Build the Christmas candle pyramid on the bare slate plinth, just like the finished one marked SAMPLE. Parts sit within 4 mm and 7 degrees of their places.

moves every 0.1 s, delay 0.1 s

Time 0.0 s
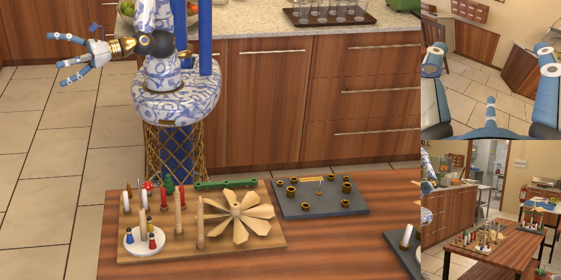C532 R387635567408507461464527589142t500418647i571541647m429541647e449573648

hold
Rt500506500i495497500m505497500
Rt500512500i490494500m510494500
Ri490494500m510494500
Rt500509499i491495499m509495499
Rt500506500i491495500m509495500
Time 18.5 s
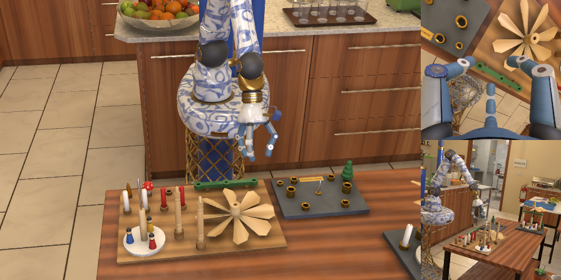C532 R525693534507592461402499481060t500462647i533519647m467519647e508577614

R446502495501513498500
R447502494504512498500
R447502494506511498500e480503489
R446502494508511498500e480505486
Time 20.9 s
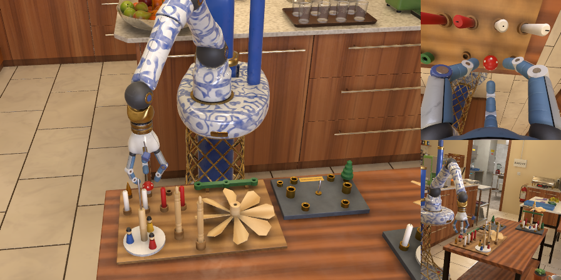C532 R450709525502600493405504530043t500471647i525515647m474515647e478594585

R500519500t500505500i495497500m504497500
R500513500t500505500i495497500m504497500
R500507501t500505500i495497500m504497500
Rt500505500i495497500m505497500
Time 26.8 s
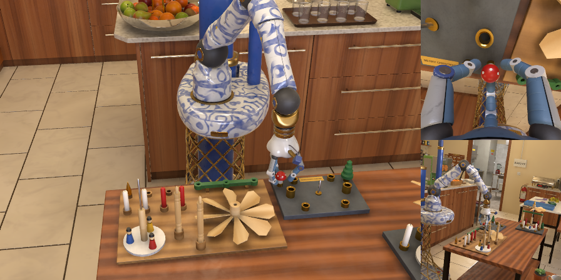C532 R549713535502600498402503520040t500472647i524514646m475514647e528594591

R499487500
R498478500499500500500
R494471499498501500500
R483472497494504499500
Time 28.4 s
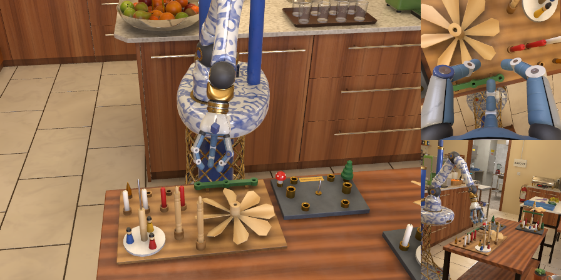C532 R493694521487591459416512553039t500472647i524514646m476514647e510581605

R445497487501511497500
R445497487501511497500
R446498486501510496500
R446500486500509497500e470511483
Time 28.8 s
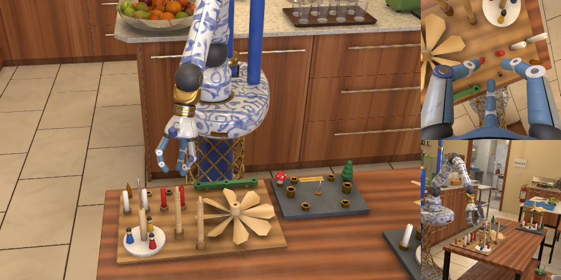C532 R469692515485592463427515567039t500472647i524514646m476514647e500583597

R446502486499508498500e471513483
R451505487498507498500
R459507489498505499500
R471507492498503500500
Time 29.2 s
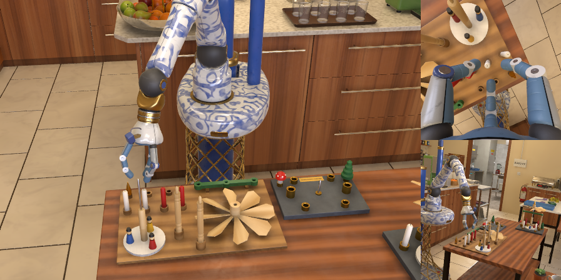C532 R446693509485592465437518575039t500472647i524514646m476514647e488589589

R482505495498502500500
R492503498
hold
hold
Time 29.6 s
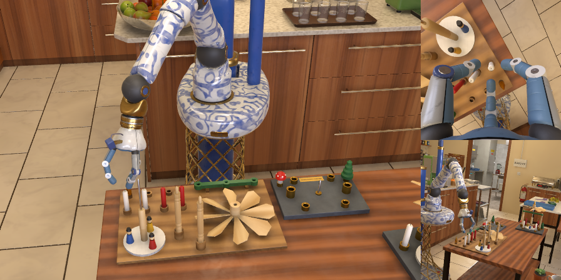C532 R437696506484592464439520577039t500472647i524514646m476514647e482592586

hold
hold
R500506501t500505500i496497500m504497500
R500514501
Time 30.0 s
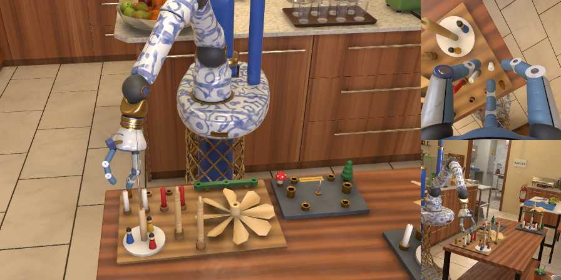C532 R437696506484592464439520577039t500472647i524514646m476514647e483592586

R500520501t500505500m504497500
R499523501t500505500i496498500m505497500
R499521501t500505500i496498500m505497500
R500517500t500505500i496498500m505497500
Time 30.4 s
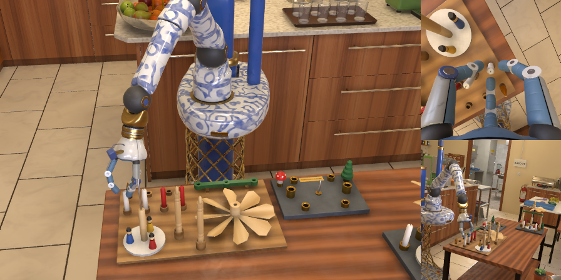C532 R437705506484592464439520577027t500479647i519511647m481511647e481595583

R501509500t500505500i496498500m505497500
Rt500505500i496498500m505497500
Rt500505500i496497500m505497500
Rt500505500i496497500m505497500
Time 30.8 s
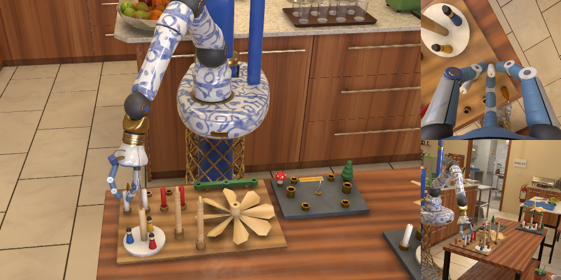C532 R438709506484592464439520577015t500485647i515509647m487507647e479597582

Rt500505500i496497500m505497500
Rt500504498i495497497m506497497
R499499501t500511494i485492491m515492490
R499495500t500517489i477487484m522487483
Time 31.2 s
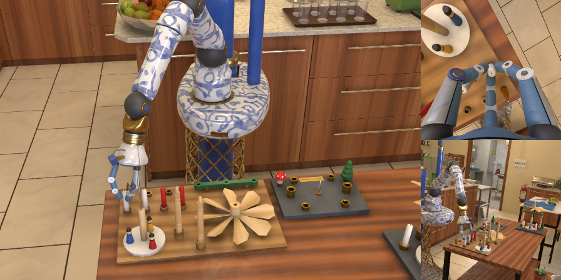C532 R438708506484592464439520577011t500487647i513507647m489506648e479597582

R500488499t500518488i476487483m523487482
R502480498500499500500t500518489m522487483
R506474494500498500500t500517490i477487484m522487484
R517472487500495500500
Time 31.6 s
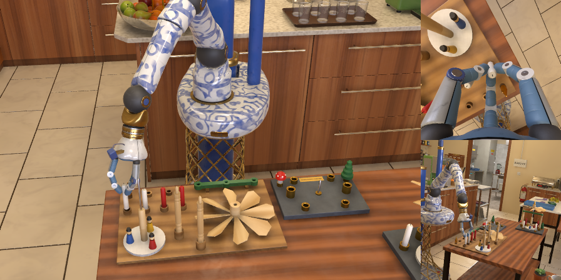C532 R438702506485592463439520576008t500489645i512507646m491505646e481595583

R528474481500493501500
R540480483499491501500
R549487489498490501500
R552492497498489501500
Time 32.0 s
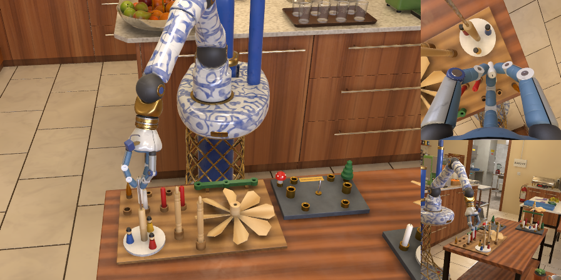C532 R455692499488591460429520567008t500489645i512507646m491505646e490591587

R554494501498489501500
R554495503498489501500
R554497505499488500500
R553498505499488500500
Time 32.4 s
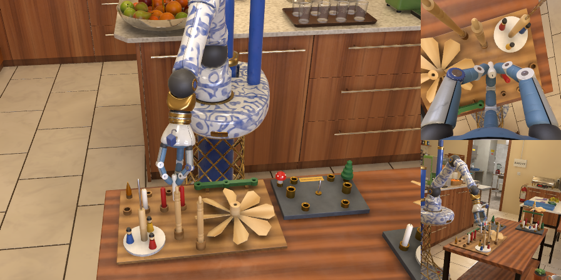C532 R476690500493590457419520555008t500489645i512507646m491505646e496587591

R553497505500488500500
R554497505500488499500
R554498506500487499500e508496507
R553500506501487499500e509498504
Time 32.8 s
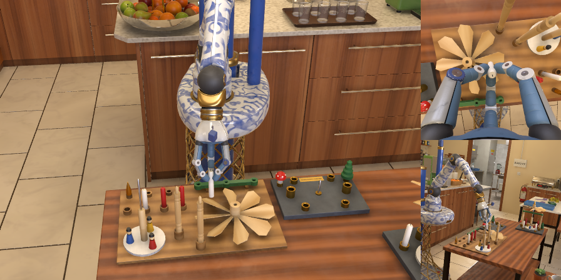C532 R500689502501589455411521540008t500489645i512507646m491505646e503584596

R553501505502488499500e512501501
R554504505503489500500i478486484e514503498
R554506505503489500500e515506495
R554507504504489500500
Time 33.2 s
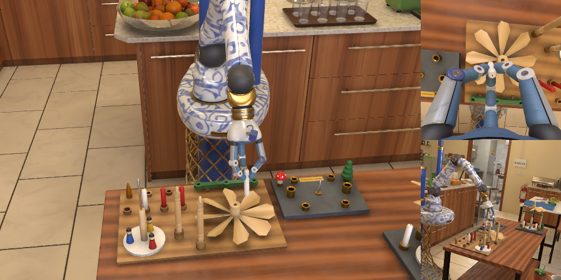C532 R523690505509591459405520524008t500489645i512507646m491505646e508585597

R553509504505490501500
R552510504505491501500
R552510504504491501500
R547511503503493500500
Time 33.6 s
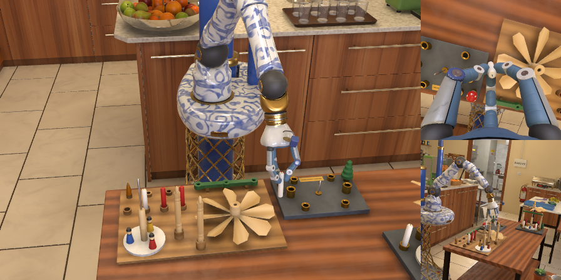C532 R547694508513594467402517511008t500489646i512507646m491505646e517589593

R541511502502495500500
R528509502501496500500
R517506501
R507503500
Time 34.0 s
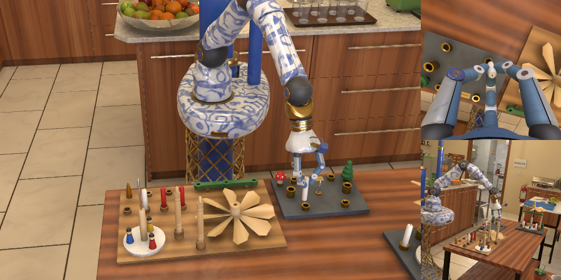C532 R562698509514595471401516504008t500489646i512507646m491505646e526594590

R502501500
hold
hold
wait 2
R500502500499500501500
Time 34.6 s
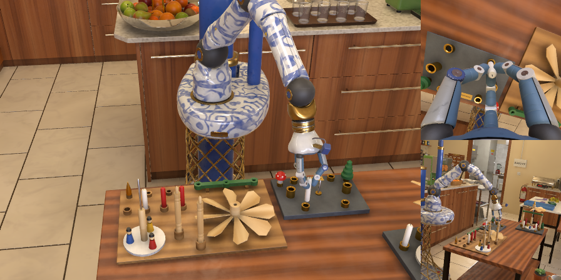C532 R564699509515595471401516504008t500489646i512507646m491505646e527595590

R500504501499500502500
R500507501499500502500
R500508500
R500508500
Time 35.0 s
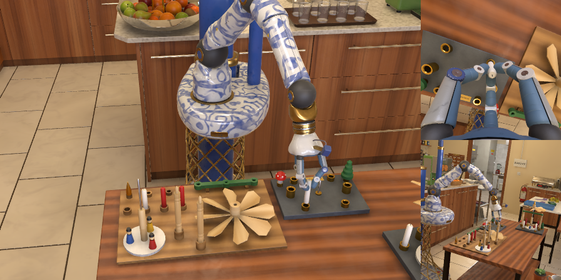C532 R564701509513594470401514504008t500489646i512507646m491505646e528596590

R500508500
R500508500
R500508500
R500508501
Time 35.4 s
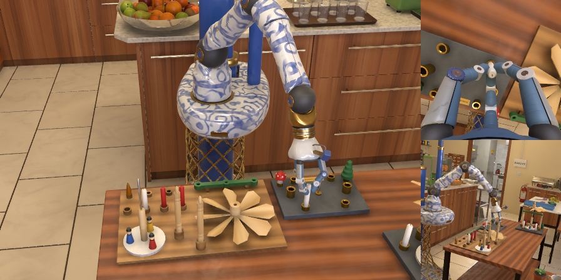C532 R564705509512594469401514504008t500489646i512507646m491505646e529597589

R500508500
R500508500
R500507500i477486484m521488485
hold
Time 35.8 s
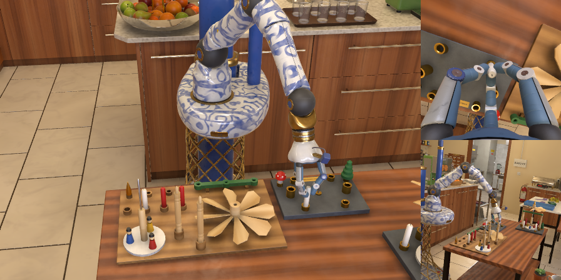C532 R564707509513594469401514504008t500489646i512507646m491505646e530598588

hold
R500502500t501513493i482489488m516491489
R500501500t500504498i494496497m506497497
R500500500t500499500i501500500m499500500
Rt500499500i501501500m499501500
Rt500498500i501501500m499501500
Rt500498500i501501500m498501500
Rt500494500i505502500m494503500
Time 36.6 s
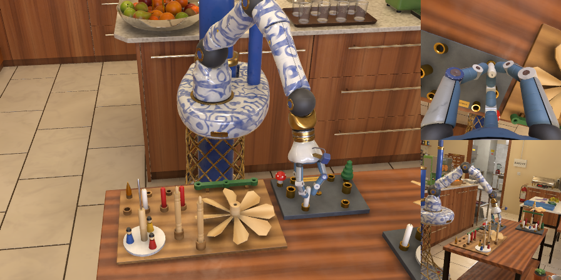C532 R564707509512594470401514504013t500486646i514508646m489507646e530599588

Ri505503500m492504500
Rt500495500i504502500m494503500
R500499500i501501500
R500494500t500493500i505503500m494503500
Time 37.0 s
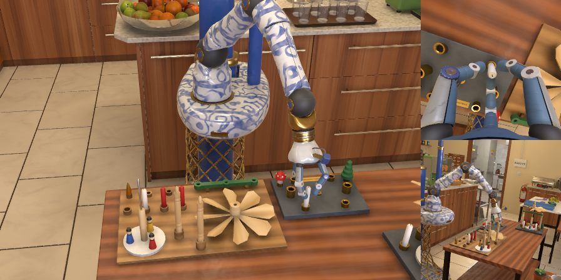C532 R564707509512594470401514504024t500481646i519510646m483510646e530599588

R499487500t500493500m494503500
R499478500
R496471500499501500500
R485471501498503499500
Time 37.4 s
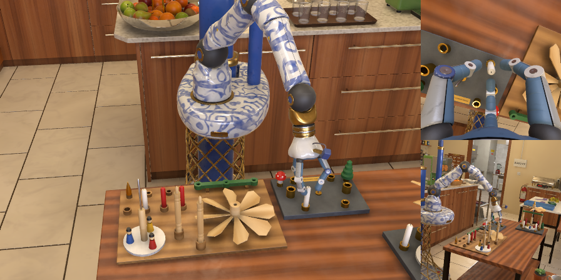C532 R564702509513594469401514504036t500474646i523513646m477513646e529596590

R473475501498506499500
R460483501496508498500
R451490501494510498500
R446495501494511499500
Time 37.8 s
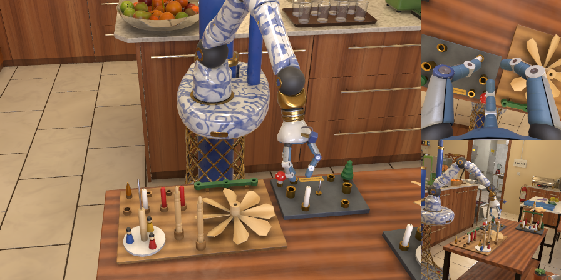C532 R553691509512593464402517511038t500473646i523513646m476513646e522589596

R446498502495511499500
R446499501496512499500
R446500501498513500500
R446500501499513500500
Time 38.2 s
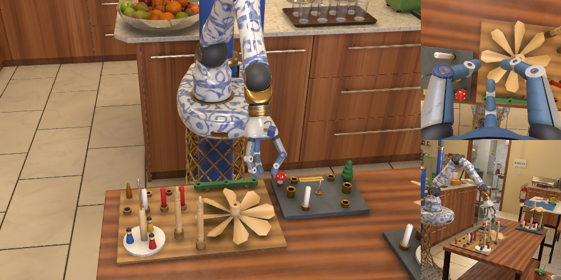C532 R529690509507589455406521526038t500473646i523513646m476513646e514584601

R446500501500513500500
R446501501500512500500
R447501500500512500500
R446501500501513500500
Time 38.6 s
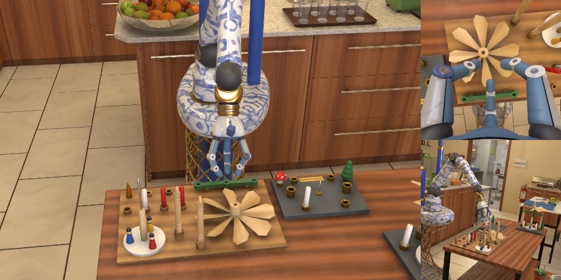C532 R505690509499589454412521543038t500473646i523513646m476513646e507582601

R446501501502513500500e483502493
R447502500503511499500
R446502500504510499500
R446504499504510499500
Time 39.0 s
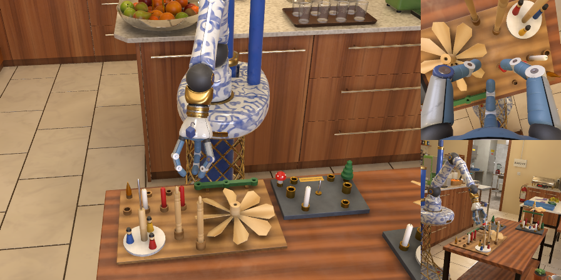C532 R481690509492590457422521559038t500473646i523513646m476513646e499583598

R448507499503509499500
R453510499501507499500
R461512498500506499500
R473510499500504500500
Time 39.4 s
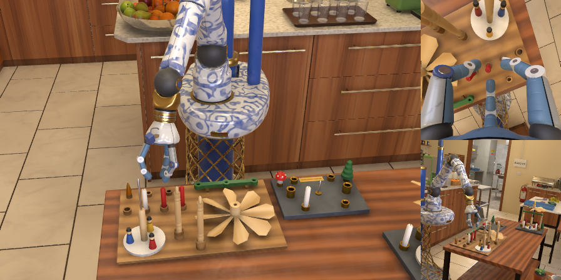C532 R457694508489592463431520570038t500473646i523513646m476513646e489588591

R483507499
R492503500
hold
hold
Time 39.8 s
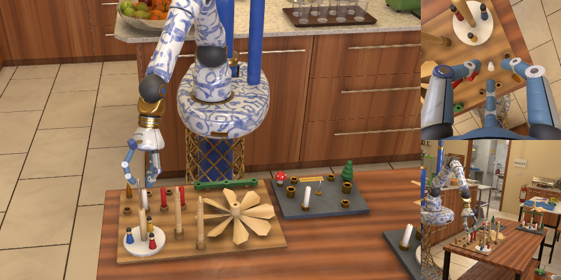C532 R450697508488592463433520572038t500473646i523513646m476513646e487589589

hold
R501506500499501500500t500502500i498499500m502499500
R501513501t500504500i496498500m504498500
R500518501
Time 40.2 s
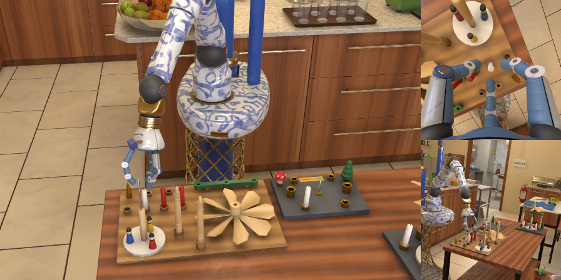C532 R450698508487592463433520572038t500473646i523513646m476513646e487590589

R500520501499500500500t500504500i496498500m504498500
R500519501t500504500i496498500m504498500
R500515500i496498500m504498500
R500509500t500504500i496498500m504498500
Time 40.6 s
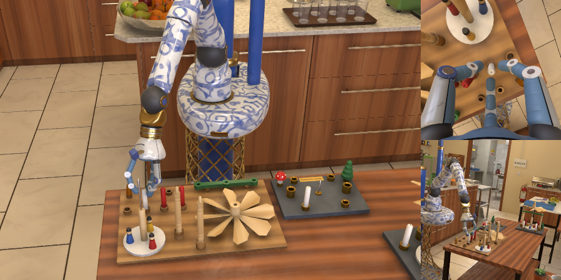C532 R450706508487591462434521572028t500478646i519511646m481511646e484593585

Rt500504500i496498500m504498500
Ri496498500m504498500
Rt500504500i496497500m504498500
Rt500504500i496497500m504498500
